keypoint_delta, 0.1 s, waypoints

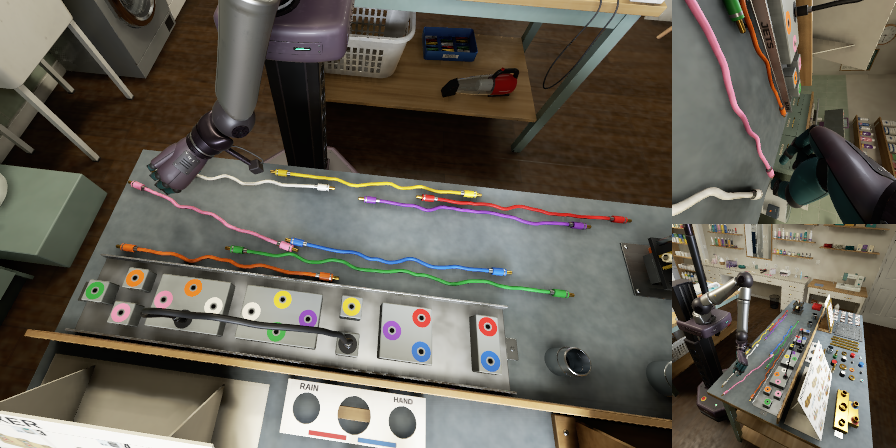R -364 582 377, -67 67 33, -44 0 -90, 11, tips 15 28 125, 15 65 125, 6 43 75, -10 40 66, -21 39 60. Base. Camera 1506, 1 91 42, 100 -1 0

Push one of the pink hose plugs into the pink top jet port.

R500500500503500503499500495t500500500i500500500m501499498r500500500l500500500 B499473499
